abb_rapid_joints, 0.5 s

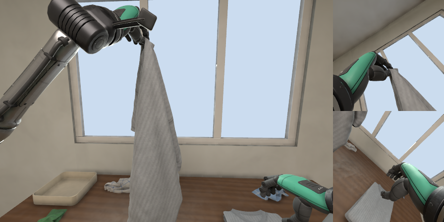R joints 35 103 -31 135 56 -30 49, 461 -271 1145, 41 10 -90, 87 24 43, 52, tips 15 13 124, 21 80 126, 4 80 125, -12 81 122, -28 83 109. L joints 99 32 -42 101 19 -61 47, 546 95 1604, 95 -19 -25, -25 4 -97, 0, tips 14 -47 123, 23 -56 127, 3 -45 124, -13 -47 122, -28 -49 109. Torso joints 331. Base. Head 3 5. Camera 115 5 1449, 99 5 -13, 5 -100 0
T_ROB_R: MoveAbsJ [35.2,102.9,-31.4,135.3,56.0,-30.4,49.3], vmax, fine, tool0;
T_ROB_R: g_MoveTo 51.9;
T_ROB_R: Set_thumb [15.0,13.4,124.3];
T_ROB_R: Set_index [20.9,80.3,125.6];
T_ROB_R: Set_middle [3.7,80.5,125.3];
T_ROB_R: Set_ring [-12.4,80.9,121.7];
T_ROB_R: Set_little [-27.7,83.0,109.2];
T_ROB_L: MoveAbsJ [98.7,31.7,-42.3,101.5,19.2,-60.6,47.1], vmax, fine, tool0;
T_ROB_L: g_MoveTo 0.0;
T_ROB_L: Set_thumb [13.6,-47.2,123.2];
T_ROB_L: Set_index [22.7,-56.2,126.9];
T_ROB_L: Set_middle [3.5,-45.0,124.1];
T_ROB_L: Set_ring [-12.7,-46.9,121.6];
T_ROB_L: Set_little [-27.7,-49.1,109.1];
Set_torso [330.9];
Set_base [0.0,0.0,0.0];
Set_head [2.9,5.0];

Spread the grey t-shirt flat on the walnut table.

T_ROB_R: MoveAbsJ [35.2,103.0,-31.4,135.4,55.9,-30.3,49.4], vmax, fine, tool0;
T_ROB_R: Set_thumb [14.9,13.5,124.3];
T_ROB_R: Set_index [21.1,80.7,125.4];
T_ROB_R: Set_middle [3.7,80.6,125.3];
T_ROB_R: Set_ring [-12.5,80.8,121.8];
T_ROB_R: Set_little [-28.2,82.3,109.8];
T_ROB_L: Set_thumb [21.0,-84.7,98.9];
T_ROB_L: Set_index [18.7,-29.1,113.4];
T_ROB_L: Set_middle [5.5,-35.3,118.3];
T_ROB_L: Set_ring [-12.6,-47.4,121.9];
T_ROB_L: Set_little [-27.7,-49.9,109.1];
Set_base [0.0,0.1,0.0];
Set_head [2.9,14.0];
